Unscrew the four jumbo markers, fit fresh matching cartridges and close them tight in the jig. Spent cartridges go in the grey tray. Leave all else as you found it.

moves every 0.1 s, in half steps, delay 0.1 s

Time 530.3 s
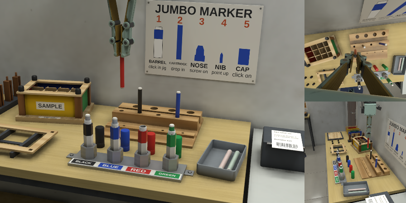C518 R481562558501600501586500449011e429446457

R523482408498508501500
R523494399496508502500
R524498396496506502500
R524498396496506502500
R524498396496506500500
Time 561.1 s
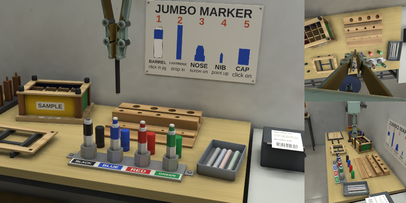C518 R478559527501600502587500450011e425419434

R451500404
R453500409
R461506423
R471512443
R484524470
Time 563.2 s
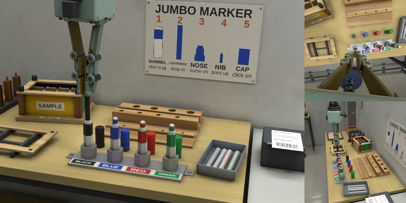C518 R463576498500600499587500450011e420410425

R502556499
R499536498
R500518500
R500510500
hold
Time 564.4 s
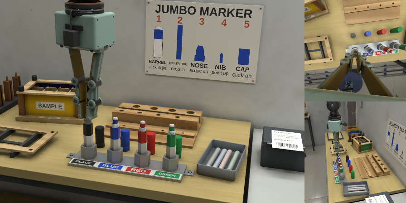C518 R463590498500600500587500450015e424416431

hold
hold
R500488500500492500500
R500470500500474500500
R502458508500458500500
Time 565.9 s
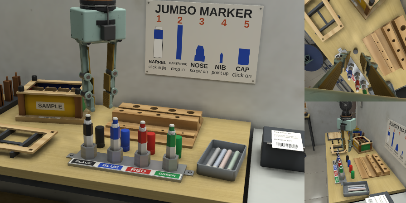C518 R468591517500600498579501561039e427427442

R501538497504468498500
R500520500502482499500
hold
R500502500
hold
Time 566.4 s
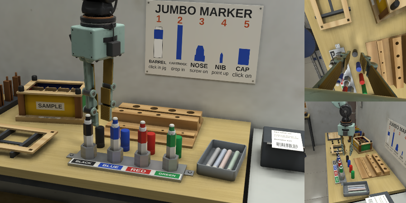C518 R468600517500600500559500581040e429431445

hold
R500526500
R500552500
R500570500
R499564498
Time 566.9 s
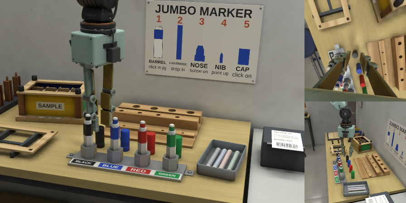C518 R468606517500600500559500580040e430434447

R500548500
R500532500
R500514500
R500504500
hold
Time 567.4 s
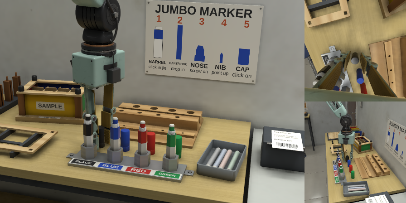C518 R468617517500600500560500580040e433441452

hold
R500500500500500500460
hold
hold
hold
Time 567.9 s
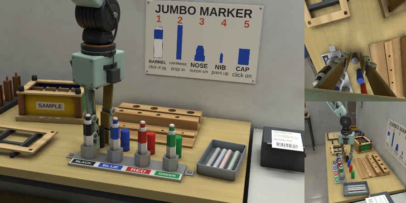C518 R468617517500600500560500580028e433441452

hold
hold
R500496500500496500500
R500472500500480500500
R500446500500460500500
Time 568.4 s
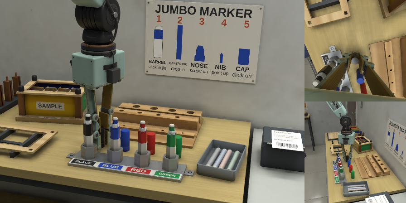C518 R468617517500600500559500581023e433441452

R500420500500444500500
R500408500500432500500
R499402498498428501500
R498406496498428501500
R496422484498428501500
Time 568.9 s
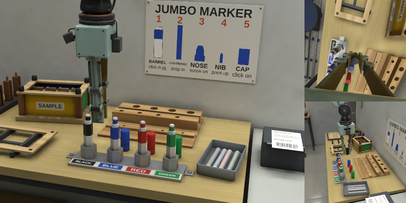C518 R468596517500600501508499600023e428428443

R490436465498428501500
R486462444498428501500
R482482433498432501500
R484496436498444501500
R486504449496458500500
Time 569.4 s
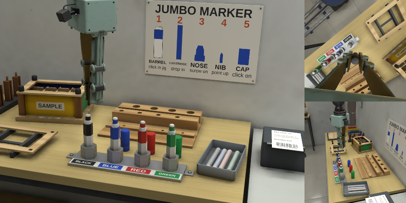C518 R465581506500600501444499583023e423415431

R492516468496476500500
R497522486496488502500
R500516496
hold
hold
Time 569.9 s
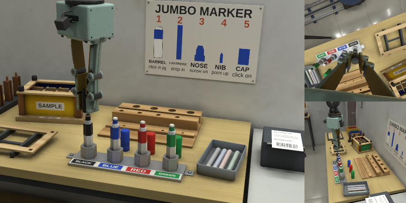C518 R463585498500600500427500568023e423413428

hold
R500506500
R500514500
R500520500
R500520500
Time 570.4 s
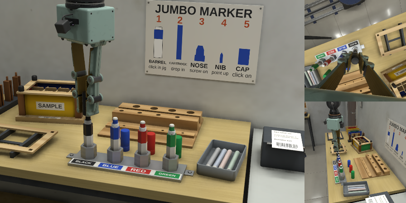C518 R463587498500600500427500568023e423414429

R500518500
R500516500502502499500
R500512500502510499500
R500510500500524500500
R498506501500548500500
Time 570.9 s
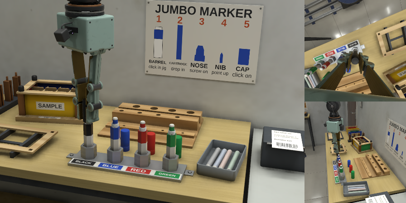C518 R463591498500600500431500572024e425416431

R498506501500570500500
R498506501500578500500
R500506500500580500500
R500506500500580500500
R500506500503580501500
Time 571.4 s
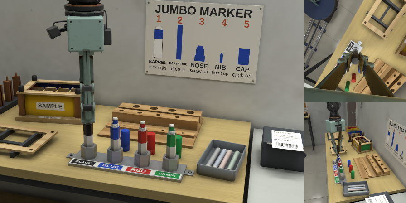C518 R463591498500600500491500600023e424417432

R500506500503580501500
R498506501500580500500
R499506503500580500500
R500506500502580499500
R500506500503580501500
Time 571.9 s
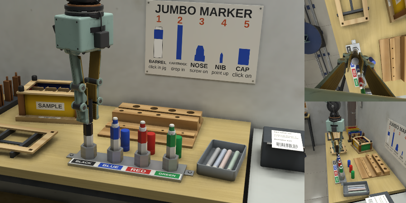C518 R463591498500600500562500579023e424417432

R500506500501580502500
R501506502500580500500
R499506503500580500500
R498506501500580500500
R500506500500580500500
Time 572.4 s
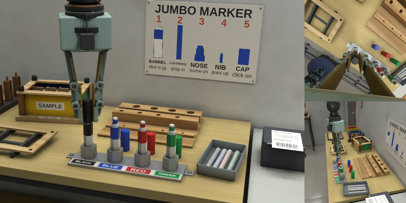C518 R463591498500600500599500515023e425417432

R500506500502580499500
R500506500502580499500
R498506501500580500500
R498506501500580500500
R500506500500580500500
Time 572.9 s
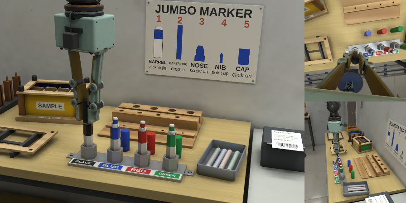C518 R463591498500600500582500443023e424417432

R500506500501580502500
R500506500501580502500
R500506500500580500500
R498506501500582500500
R498506501500580500500
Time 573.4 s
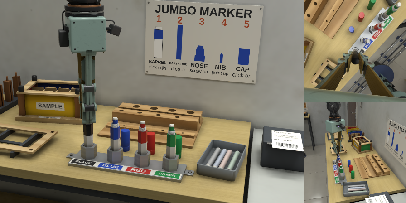C518 R463591498500600500520500402023e425417432

R500506500500580500500
R500506500500580500500
R500506500503580501500
R500506500502580499500
R500506500500580500500
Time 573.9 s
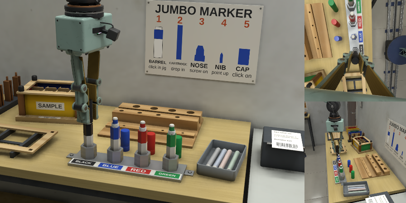C518 R463591498500600500447500415023e425417432

R499506503500580500500
R500506500500580500500
R500506500500580500500
R500506500500580500500
R498506501500580500500
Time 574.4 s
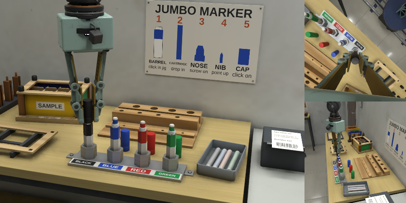C518 R463591498500600500403500475023e425417432

R498506501500580500500
R500506500502570499500
R500504500502540499500
hold
R500504500500502500500
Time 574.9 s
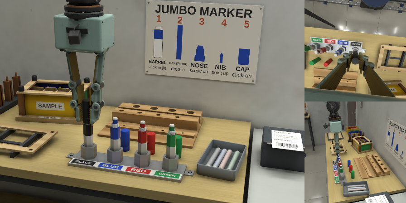C518 R463591498500600500405500530023e424417432

hold
R500500500
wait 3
R500500500500500500510
R500500500500500500509
hold
hold
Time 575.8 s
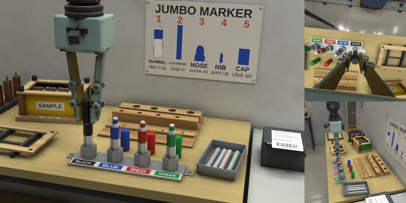C518 R463591498500600500405500530033e424417432

R500500500500494500500
R500502500500468500500
R500504500500442500500
R500504500500426500500
R500502500500422500500
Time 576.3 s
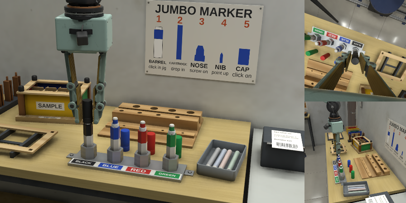C518 R463592498500600500400500500033e425417432

R500500500500420500500
R500500500500420500500
R500498500498420501500
R500498500498420501500
R500500500500420500500
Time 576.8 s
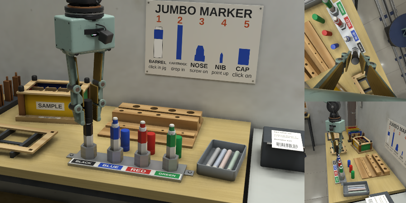C518 R463592498500600500428500430033e425417432

R500500500500420500500
R500500500500420500500
R501500502500420500500
R500500500500420500500
R500500500500420500500
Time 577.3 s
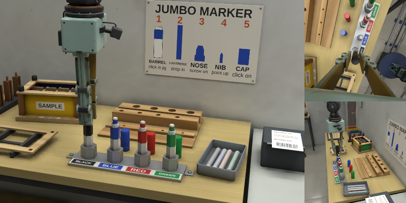C518 R463592498500600500497500400033e425417432

R500500500500418500500
R500500500500420500500
R500500500500420500500
R500500500500420500500
R500500500500420500500
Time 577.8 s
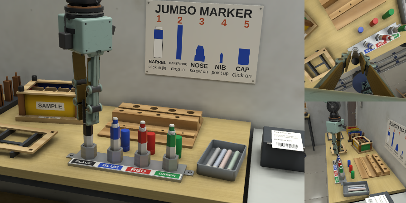C518 R463592498500600500568500426033e425417432

R500500500500420500500
R500500500500418500500
R500500500500418500500
R500500500500420500500
R500498500500420500500
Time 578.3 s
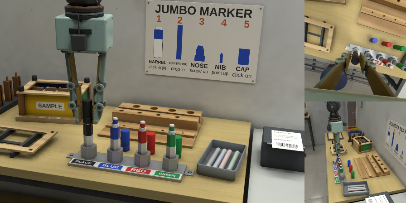C518 R463592498500600500600500495033e425417432

R500498500500420500500
R500500500500420500500
R500500500500420500500
R500500500500420500500
R500500500500420500500
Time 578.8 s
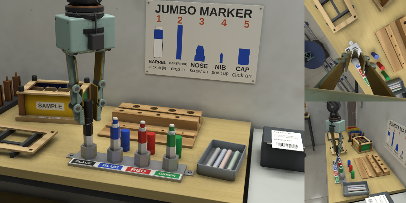C518 R463591498500600500575500566033e425417432

R500500500500420500500
R500500500500420500500
R500500500500420500500
R500500500500420500500
R500500500500418500500
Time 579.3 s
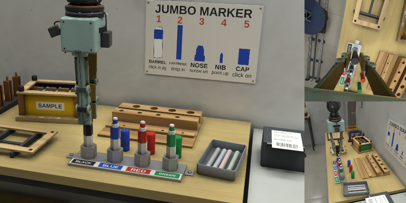C518 R463591498500600500508500600033e425417432

R500498500500418500500
R500500500500420500500
R500500500500420500500
R500500500500426500500
R500500500500454500500
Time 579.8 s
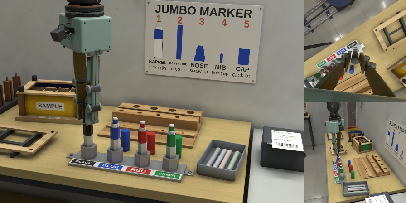C518 R463591498500600500436500577033e425417432

hold
hold
hold
R500500500500500500467
hold
hold
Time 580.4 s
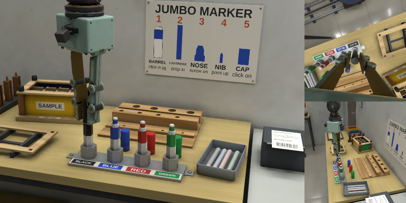C518 R463591498500600500426500568032e425417432

hold
hold
hold
R500500500500520500500
R500500500500552500500
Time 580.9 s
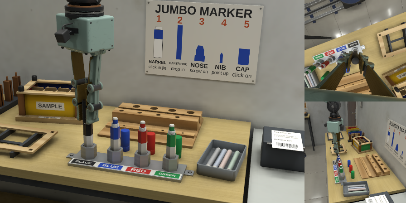C518 R463591498500600500428500569023e425417432

R500500500500574500500
R500500500500580500500
R500500500500580500500
R500500500500580500500
R500500500500580500500
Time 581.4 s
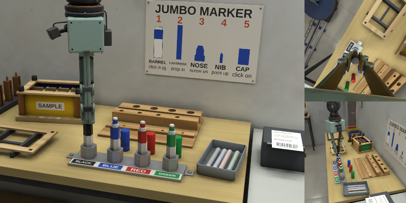C518 R463591498500600500490500599023e425417432

R500500500500580500500
R500500500500580500500
R500500500500580500500
R500500500500580500500
R500500500500580500500
